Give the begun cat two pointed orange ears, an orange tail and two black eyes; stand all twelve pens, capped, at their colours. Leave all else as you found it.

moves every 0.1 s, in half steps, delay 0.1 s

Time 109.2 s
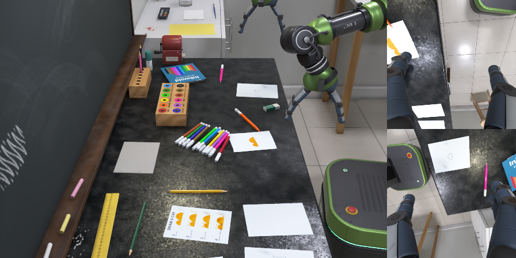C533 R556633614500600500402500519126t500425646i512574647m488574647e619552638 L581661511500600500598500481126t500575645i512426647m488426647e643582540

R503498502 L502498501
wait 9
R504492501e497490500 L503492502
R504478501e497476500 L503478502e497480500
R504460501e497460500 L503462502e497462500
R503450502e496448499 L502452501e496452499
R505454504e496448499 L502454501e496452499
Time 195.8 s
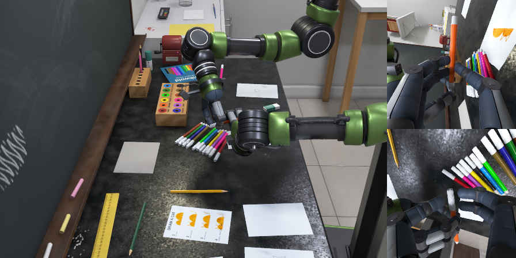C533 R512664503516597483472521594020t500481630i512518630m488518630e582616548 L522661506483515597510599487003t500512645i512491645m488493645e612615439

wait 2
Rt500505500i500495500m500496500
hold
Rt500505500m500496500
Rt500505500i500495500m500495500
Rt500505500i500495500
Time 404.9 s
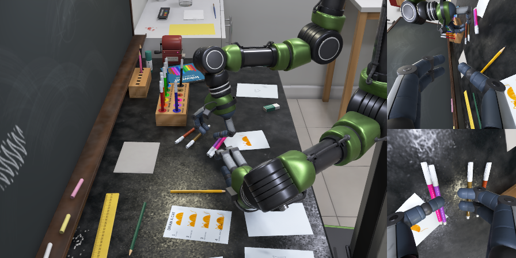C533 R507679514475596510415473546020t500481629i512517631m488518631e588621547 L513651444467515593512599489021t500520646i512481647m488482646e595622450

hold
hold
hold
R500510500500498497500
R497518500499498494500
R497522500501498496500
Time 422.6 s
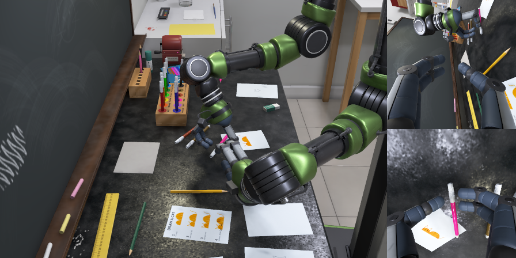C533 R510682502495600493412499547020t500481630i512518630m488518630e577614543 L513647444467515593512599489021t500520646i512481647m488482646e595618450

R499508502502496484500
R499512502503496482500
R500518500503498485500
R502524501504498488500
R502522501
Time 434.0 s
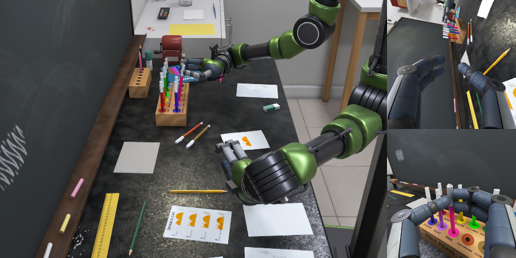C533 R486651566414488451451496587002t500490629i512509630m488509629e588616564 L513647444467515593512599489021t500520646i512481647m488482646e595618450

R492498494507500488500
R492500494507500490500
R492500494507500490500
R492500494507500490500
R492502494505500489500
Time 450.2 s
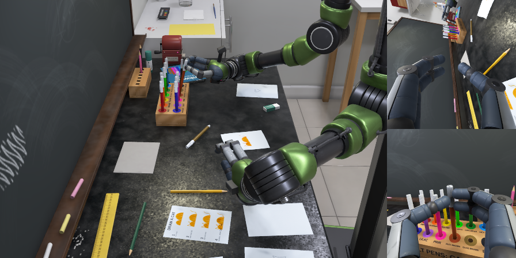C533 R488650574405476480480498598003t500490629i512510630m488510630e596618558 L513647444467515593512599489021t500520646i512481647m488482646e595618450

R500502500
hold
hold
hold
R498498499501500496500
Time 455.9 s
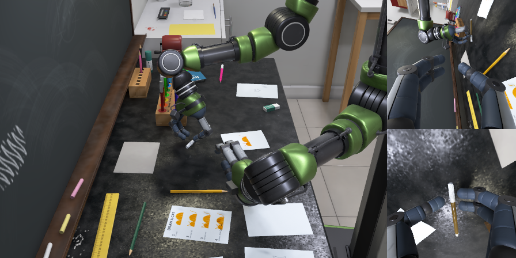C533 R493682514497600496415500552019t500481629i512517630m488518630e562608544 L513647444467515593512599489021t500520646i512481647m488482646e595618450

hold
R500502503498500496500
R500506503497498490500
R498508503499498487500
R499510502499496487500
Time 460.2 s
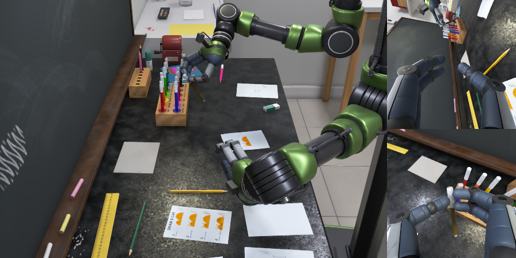C533 R490647548424557469457492590004t500489629i512510630m488510630e605618553 L513647444467515593512599489021t500520646i512481647m488482646e595618450

R483432584475536554500
R482432589478536553500
R491442603482540549500
R499456613485546544500
R499496599491552533500
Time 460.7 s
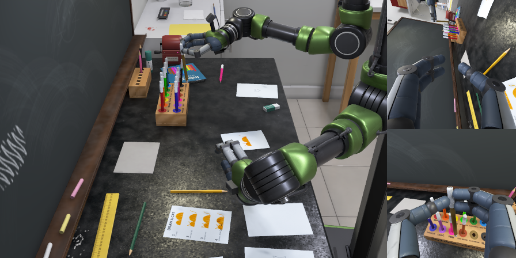C533 R486631569403518487486497599004t500489629i512510630m488510630e611618549 L513647444467515593512599489021t500520646i512481647m488482646e595618450

R492534571496556522500t500502500
R484562538499552512500
R484570515499546504500m500498499
R486558502500534500500t500502499i500497499
R491542496500522500500
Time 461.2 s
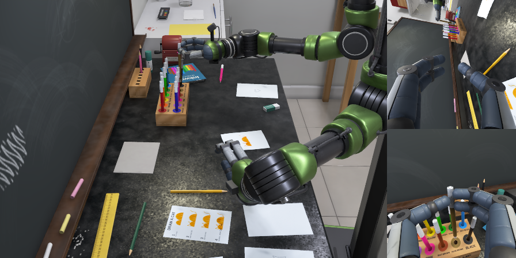C533 R483640582403505524524500597003t500489629i512510630m488510630e615617546 L513647444467515593512599489021t500520646i512481647m488482646e595618450

R495524496
R500510497500504500500
Rm500498499
hold
hold
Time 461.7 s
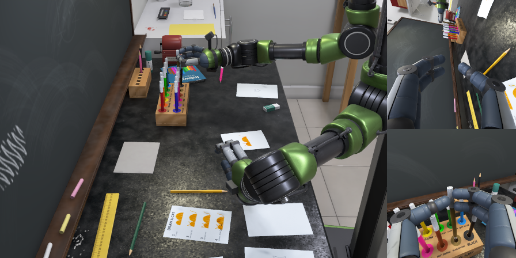C533 R482644582405505531531500595003t500490629i512510630m488510630e616617547 L513647444467515593512599489021t500520646i512481647m488482646e595618450

hold
R503504500
R503508500
R503512500
R502510501
R502508501
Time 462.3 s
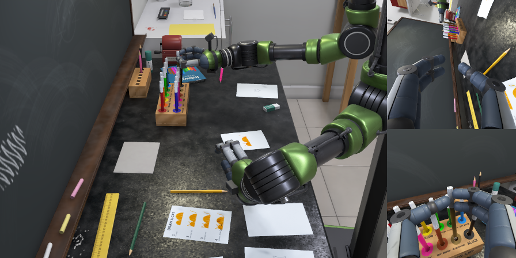C533 R482645582405505531531500595003t500490629i512510630m488510630e616617547 L513647444467515593512599489021t500520646i512481647m488482646e595618450

R502508501
hold
hold
hold
R508500499500500503500
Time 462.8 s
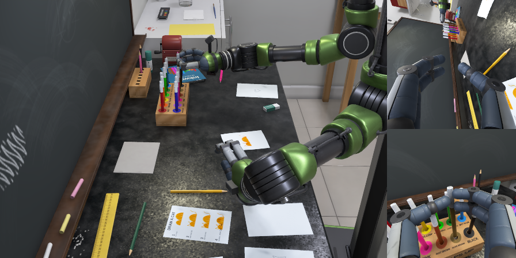C533 R482647582405505531531500595003t500490629i512510630m488510630e615617548 L513647444467515593512599489021t500520646i512481647m488482646e595618450

R514500498502500507500
R518502496505500514500
R519502494505500516500
R519502494506500519500
R521502495506500519500
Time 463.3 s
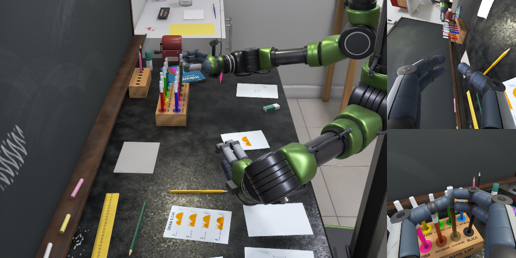C533 R485647581405497531531500595003t500490629i512510630m488510630e616617547 L513647444467515593512599489021t500520646i512481647m488482646e595618450

R521504495506500519500
R519504494507500518500
R518504493505500516500
R515502496505500514500
R508502499
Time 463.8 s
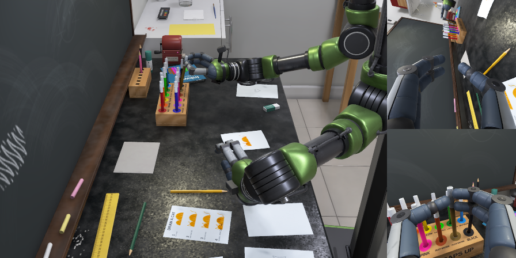C533 R489648580406483530531500595003t500490629i512510630m488510630e616617547 L513647444467515593512599489021t500520646i512481647m488482646e595618450

R499500502
R495502504
R493504502
R497506500
R500506500
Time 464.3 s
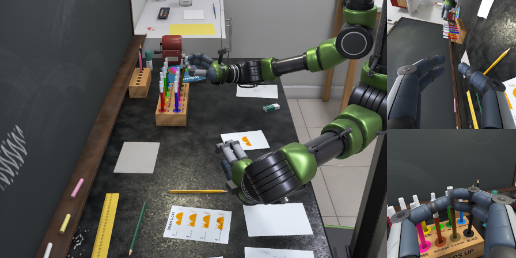C533 R488649580407480530531500595003t500490629i512510630m488510630e614618548 L513647444467515593512599489021t500520646i512481647m488482646e595618450

R502506501
R502506501
hold
R503502500
hold
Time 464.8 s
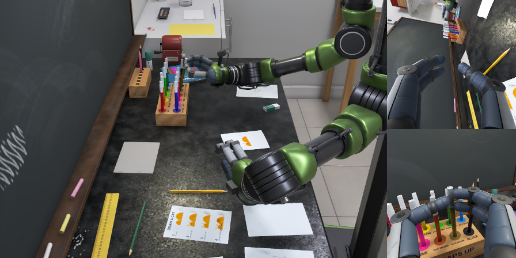C533 R488650580407480530531500595003t500490629i512510630m488510630e613618548 L513647444467515593512599489021t500520646i512481647m488482646e595618450

hold
R499500502498500496500
R493498502496500492500
R492498504495500489500
R490498503497500488500
R492498504495500486500
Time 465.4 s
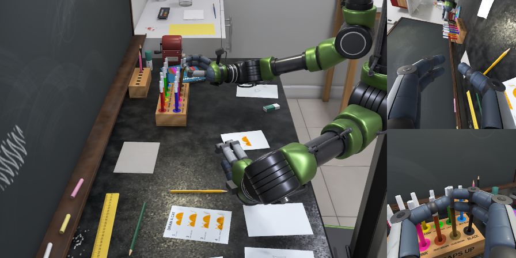C533 R487650580406486530531500595003t500490629i512509630m488510630e614618548 L513647444467515593512599489021t500520646i512481647m488482646e595618450

R490498503495500486500
R490500503495500486500
R490500503497500488500
R490502503497500488500
R489502505497500488500
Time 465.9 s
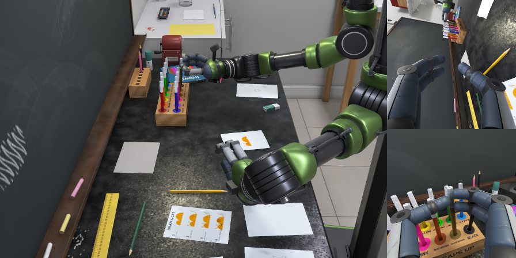C533 R484651581405496531531500595003t500490629i512509630m488510630e614618548 L513647444467515593512599489021t500520646i512481647m488482646e595618450

R492510504497500488500
R492518504495500489500
R496520502
R499516502498500496500
hold
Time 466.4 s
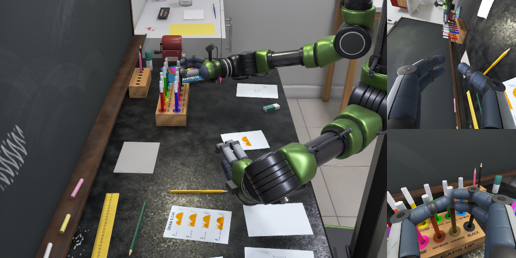C533 R482654582405505531531500595003t500490629i512509630m488510630e613618549 L513647444467515593512599489021t500520646i512481647m488482646e595618450

hold
hold
Rm500499500
Rt500501500i500499500
Rt500499500i500501500m500501500
Rt500497500i500502500m500502500
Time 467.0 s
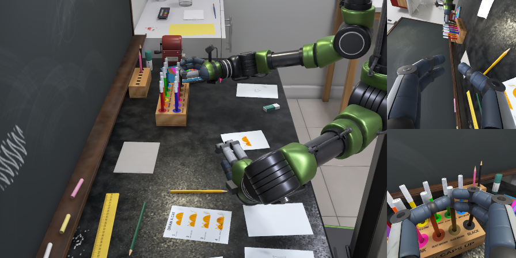C533 R482655582405505531531500595003t500489629i512510630m488510630e613618549 L513647444467515593512599489021t500520646i512481647m488482646e595618450

Rt500496500i500504500m500504500
Rt500495500i500505500m500505500
Rt500494500i500506500m500506500
Ri500505500
hold
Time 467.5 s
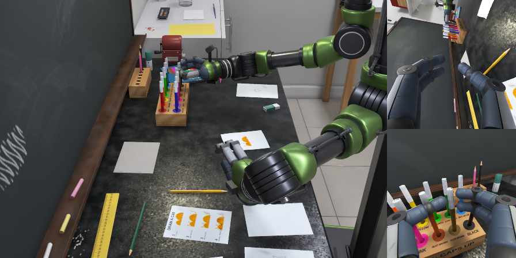C533 R482655582405505531531500595015t500483629i512515630m488516630e613618549 L513647444467515593512599489021t500520646i512481647m488482646e595618450

hold
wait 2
R500494500
R500476500
R498456499500498500500
R491442496500486503500
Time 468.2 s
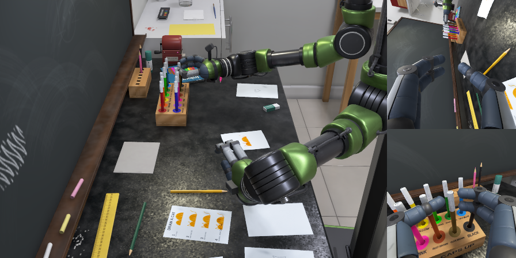C533 R482653582405505531531500595019t500481629i512518630m488518630e613618549 L513647444467515593512599489021t500520646i512481647m488482646e595618450

R485440494501472506500
R490452497500456507500
R505466504501444506500
R533478502499438504500
R560480497500436503500
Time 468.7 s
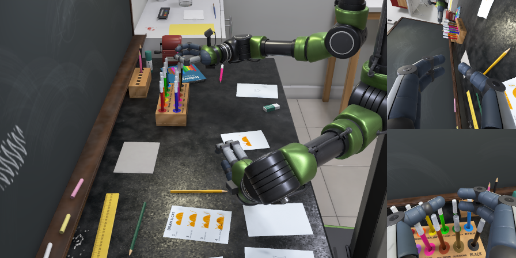C533 R480642581400502503503501600019t500481629i512518630m488518630e608618550 L513647444467515593512599489021t500520646i512481647m488482646e595618450

R582482490502442501500
R588484488503450500500
R577488487501462498500
R560490489500472500500
R535494493
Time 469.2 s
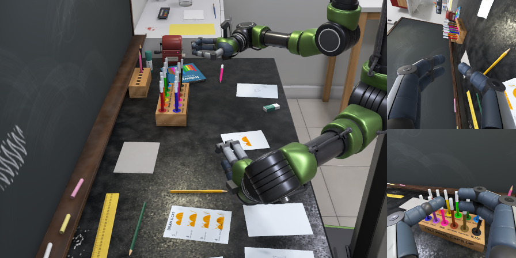C533 R497639578406502466466500594019t500481629i512518630m488518630e602618554 L513647444467515593512599489021t500520646i512481647m488482646e595618450

hold
hold
hold
hold
hold
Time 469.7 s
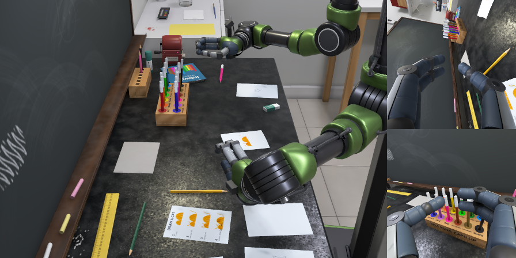C533 R500638577408501461461500592019t500481629i512518630m488518630e602618554 L513647444467515593512599489021t500520646i512481647m488482646e595618450

hold
R503498500
hold
hold
hold
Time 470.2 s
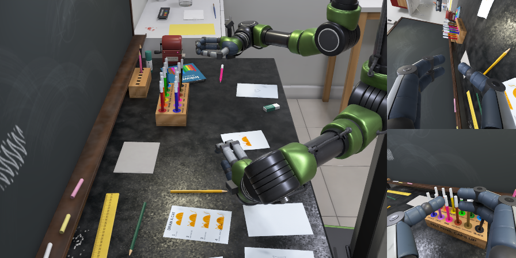C533 R500638577408501461461500592019t500481629i512518630m488518630e602618554 L513647444467515593512599489021t500520646i512481647m488482646e595618450

done
